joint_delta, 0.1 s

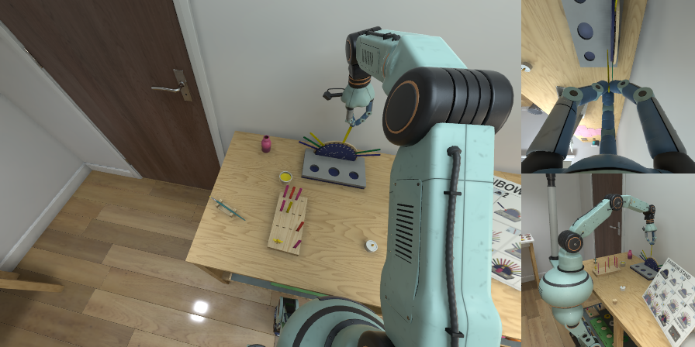R joints -8 47 58 -17 73 43, 641 18 248, 0 -27 -96, 86 -49 14, 1, tips 0 -7 147, 7 5 147, -7 4 147. Torso joints 317. Base. Head 12 57. Camera 37 225 756, 53 11 -84, 21 -98 0

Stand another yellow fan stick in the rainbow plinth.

R500499501500499500499t500504498i496497498m502498499 B500500500 E499499
